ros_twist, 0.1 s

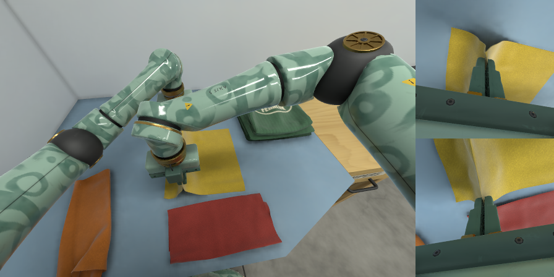R 370 72 901, 2 -4 -100, 15 -99 5, 3. L 597 97 899, 0 -7 -100, 15 -99 7, 3. Base. Head 0 49. Camera 179 0 1289, 66 0 -75, 0 -100 0

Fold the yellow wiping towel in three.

right_twist: {linear: {x: 0.011, y: -0.079, z: 0.081}, angular: {x: 0.00, y: 0.00, z: 0.00}}
right_gripper: {position: 0.005}
left_twist: {linear: {x: 0.011, y: -0.078, z: 0.085}, angular: {x: 0.04, y: 0.00, z: 0.00}}
left_gripper: {position: 0.006}
cmd_vel: {linear: {x: 0.000, y: 0.000}, angular: {z: 0.00}}
head: {pan: 0.00, tilt: 0.00}
